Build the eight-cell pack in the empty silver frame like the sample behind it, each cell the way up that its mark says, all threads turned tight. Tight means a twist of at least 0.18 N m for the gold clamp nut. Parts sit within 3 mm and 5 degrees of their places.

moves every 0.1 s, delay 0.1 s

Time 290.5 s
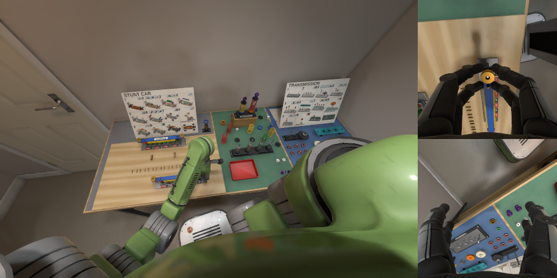C557 R629653295500600500410500544126t518426647i518574647m482574647r482426647e562618268 L493673315500600500514500401012t519514647i518486647m482486647r482514647e459638251

Lt500497500i500503500m500503500r500497500
Lt500494500i500505500m500505500r500495500e497489495
L499500499m500505500r500495500
Lt500494500i500505500m500506500r500494500e497489495
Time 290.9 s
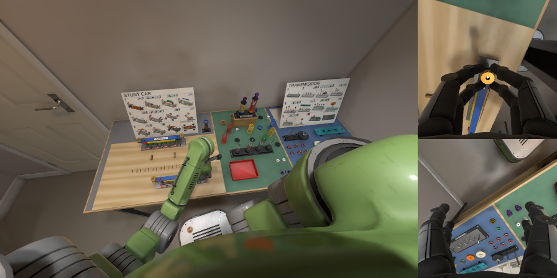C557 R629653295500600500410500544126t518426647i518574647m482574647r482426647e562618268 L493673315500600500532500405005t519510647i518489647m482489647r482511647e459638251

Lt500495500i500505500m500506500r500494500
Li500505500
Lt500494497i500508497m500508496r500491496
Lt500485492i500520489m500520489r500479489
Lt500478488i500529482m500530482r500470482
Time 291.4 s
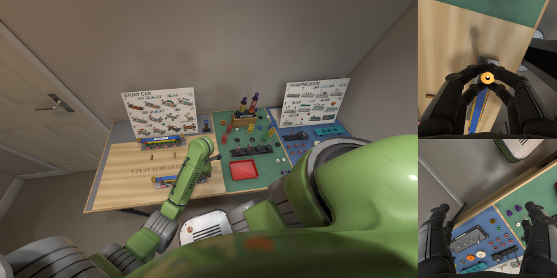C557 R629653295500600500410500544126t518426647i518574647m482574647r482426647e562618268 L493673315500600500532500405000t519506647i518493647m482494647r482507647e459638251

Lt499479488i500529482m500529482r500471482
Lt499482490i500526485m500526485r500474485
hold
L500499499500503500500
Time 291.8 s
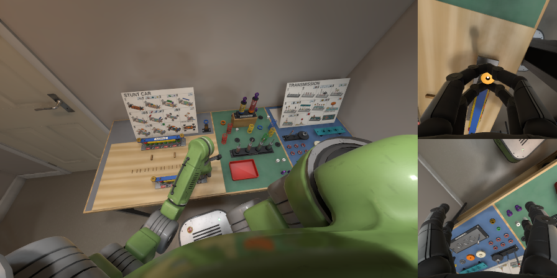C557 R629653295500600500410500544126t518426647i518574647m482574647r482426647e562618268 L493674315500600500532500405000t519502646i518496646m482495646r482505646e459639251

L500499499500522500500
L500499499501542500500
L499499499501551499500t499482490i500526484m500527484r500472483
L499499499500552500500t499480488i500529481m500530480r500469480
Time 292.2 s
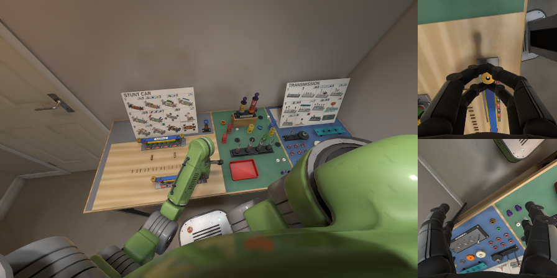C557 R629653295500600500410500544126t518426647i518574647m482574647r482426647e562618268 L493674315500600500490500401000t519502646i518495646m482495646r482506646e459638251

L499499499500552500500t499478486i500532478m500533477r500466477
L499499499500552500500t499477485i500534477m500534476r500465476
L499499499500552500500
L499499499500552500500
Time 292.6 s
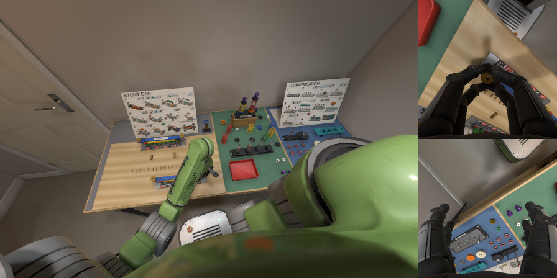C557 R629653295500600500410500544126t518426647i518574647m482574647r482426647e562618268 L493674315500600500422500438000t519502645i518495646m482496646r482505646e458635250

L499499499500552500500
L499499499500553500500
L499499499500553499500
L499499500500552499500i500535476
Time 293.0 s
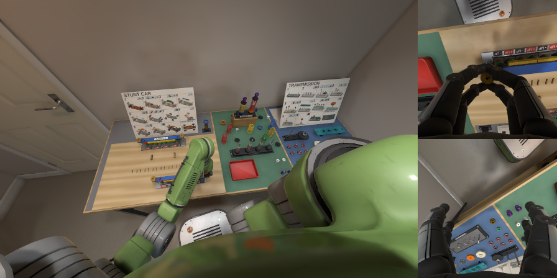C557 R629653295500600500410500544126t518426647i518574647m482574647r482426647e562618268 L493674314500600500401500513000t519502645i518494647m482496646r482505646e458632249

L499499500501552500500
L499499499501552500500
L499499499500552500500
L499499500500552500500
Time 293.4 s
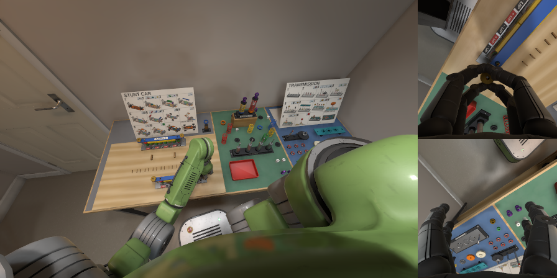C557 R629653295500600500410500544126t518426647i518574647m482574647r482426647e562618268 L493674315500600500440500580000t519501645i518493647m482496646r482505646e458630249

L499499500501552500500
L499499499500552500500t500479486i500537474
L499499499500553500500
L499499499500553499500
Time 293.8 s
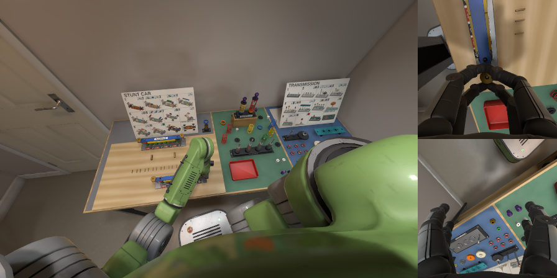C557 R629653295500600500410500544126t518426647i518574647m482574647r482426647e562618268 L493673315500600500515500599000t519501645i518492648m482496646r482505646e457626248

L499500499500552499500
L499500499501552500500
L499499499501552500500
L499499500500552500500
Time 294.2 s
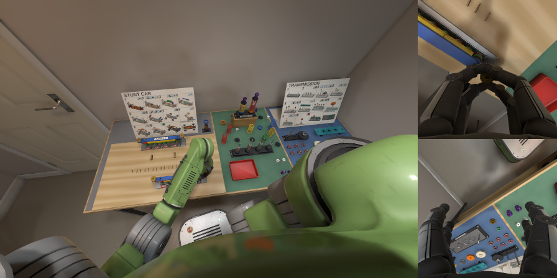C557 R629653295500600500410500544126t518426647i518574647m482574647r482426647e562618268 L493674314500600500581500558000t519501645i518492648m482496646r482505646e457623247

L499500500500552500500
L499500500500553500500
L499499500500553499500
L499499500500549499500
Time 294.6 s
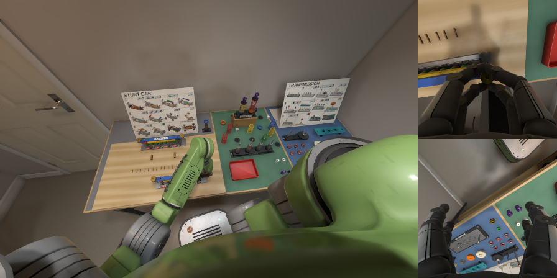C557 R629653295500600500410500544126t518426647i518574647m482574647r482426647e562618268 L493673315500600500598500482000t519501645i518492648m482496646r482505646e457620247

L499499500500530500500
hold
hold
hold
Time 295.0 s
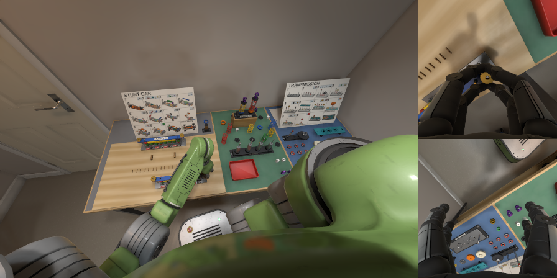C557 R629653295500600500410500544126t518426647i518574647m482574647r482426647e562618268 L493673315500600499585500448000t519501645i518492648m482496646r482505646e457618247

Lt499481488i500534477m500531479r500468479
Lt499493495i500519488m500516490r500483490
L499499499500500500500t499508501i500501497m500497499r500502499
Lt499512502i500494499m500490501r500508500
L500500499m500491501
L500500499t500508502r500507501
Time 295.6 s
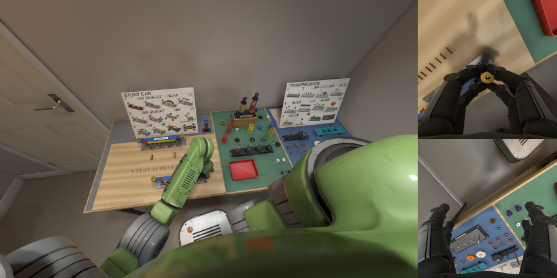C557 R629653295500600500410500544126t518426647i518574647m482574647r482426647e562618268 L493673315500600499585500448000t519507645i518492646m482493645r482508646e457617247

Lt500503500
Lt500501500
hold
hold
L499499499501487500500
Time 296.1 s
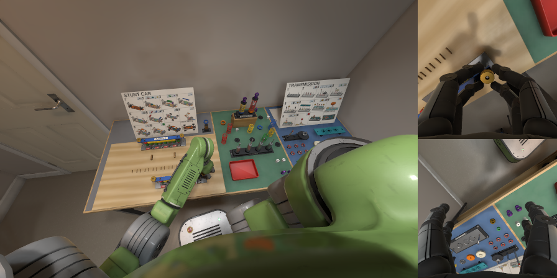C557 R629653295500600500410500544126t518426647i518574647m482574647r482426647e562618268 L493673315500600499585500448012t518514647i518486647m482486647r482514647e457617247

L499497499501464500500
L499497499500449500500
L499498499500444499500
L499499500500444500500
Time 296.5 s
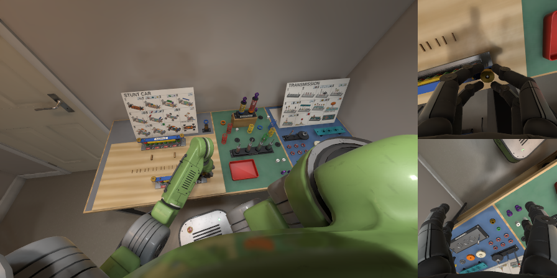C557 R629653295500600500410500544126t518426647i518574647m482574647r482426647e562618268 L493673315500600500600500492012t518514647i518486647m482486647r482514647e457620247

L500500499500444500500e501506502
L500500499500444500500
L499499499500443500500
L499499499500443500500
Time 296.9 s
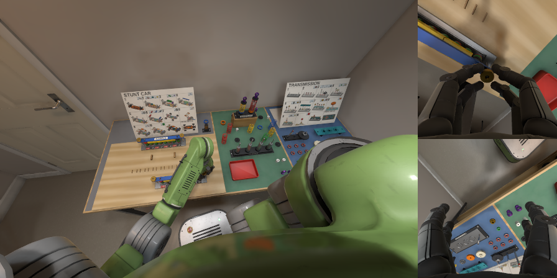C557 R629653295500600500410500544126t518426647i518574647m482574647r482426647e562618268 L493672315500600500572500570012t518514647i518486647m482486647r482514647e457623247

L499500499500444500500
L500500499500444500500
L500499499500444500500
L499499499500444500500
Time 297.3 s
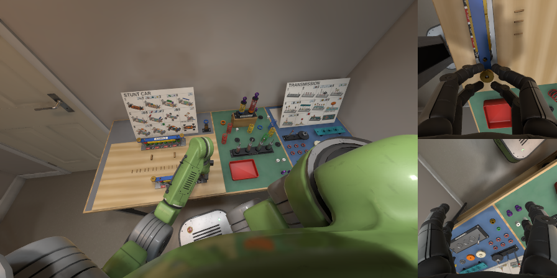C557 R629653295500600500410500544126t518426647i518574647m482574647r482426647e562618268 L493672315500600500494500600012t518514647i518486647m482486647r482514647e457627248

L499500499499443500500
L500500500500443500500
L500500499500444500500
L499500499500444500500
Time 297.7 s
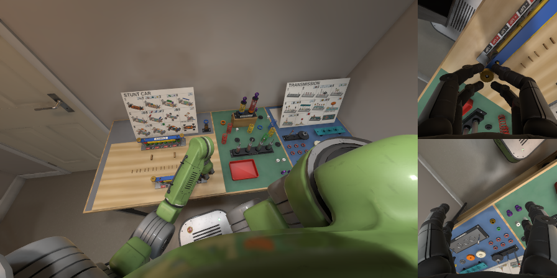C557 R629653295500600500410500544126t518426647i518574647m482574647r482426647e562618268 L493672315500600500420500560012t518514647i518486647m482486647r482514647e458630249

L499499499500444500500
L499499499500444500500e500503502
L499500499500444500500e500500501
L499500499500444500500e500500501
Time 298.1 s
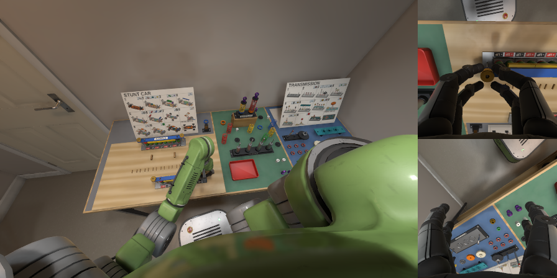C557 R629653295500600500410500544126t518426647i518574647m482574647r482426647e562618268 L493672315499600500402499479012t518514647i518486647m482486647r482514647e458633250

L500500499500444499500e500500501
L500500499500443500500e500500501
L499500499500443500500e500501501
L499501499500444500500
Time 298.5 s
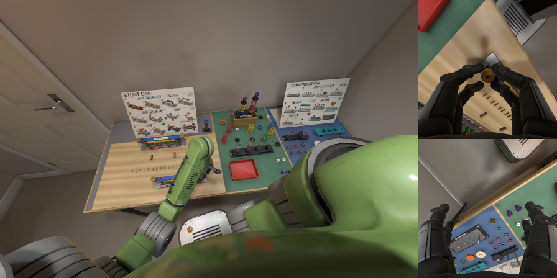C557 R629653295500600500410500544126t518426647i518574647m482574647r482426647e562618268 L493672315500600500452499412012t518514647i518486647m482486647r482514647e459633250

L499502499500444500500
L499502499500456500500
L499501499500479500500
Lt500495500i500505500m500505500r500495500
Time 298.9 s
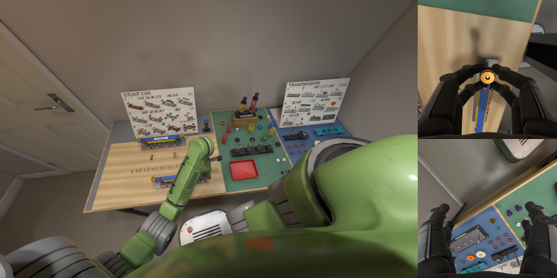C557 R629653295500600500410500544126t518426647i518574647m482574647r482426647e562618268 L493673315500600499528499404012t518514647i518486647m482486647r482514647e459636251

hold
Lt500495500i500505500m500505500r500494500
Lt500495500i500505500m500505500r500494500
Lt500495500i500505500m500505500r500494500
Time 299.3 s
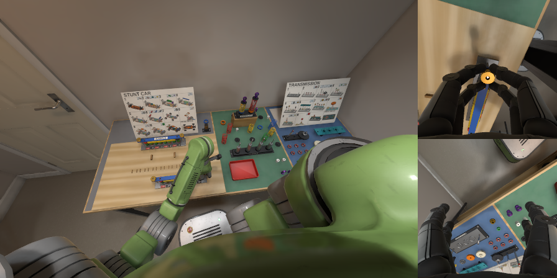C557 R629653295500600500410500544126t518426647i518574647m482574647r482426647e562618268 L493673315500600499532499405003t518510647i518490647m482490647r482510647e459636251

Lt500496498i500506497m500506497r500494497
Lt500488494i500517492m500517492r500483491
Lt500482490i500526485m500525485r500474485
Lt500481490i500526485m500526485r500473485
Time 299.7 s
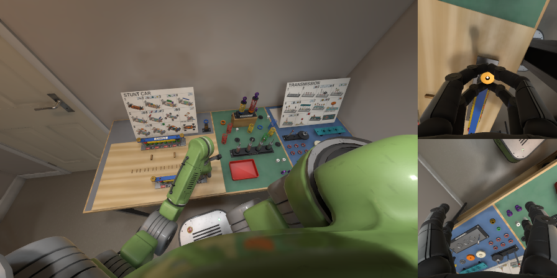C557 R629653295500600500410500544126t518426647i518574647m482574647r482426647e562618268 L493673315500600499532499405000t519506646i518494646m482495646r482506646e459636251

Li500526485r500473485
L500499499501512500500
L500499499501533500500m500526485r500474484
L499499499500548500500m500525486r500474485
L499499499500552500500t500482490i500527484m500526485r500473484
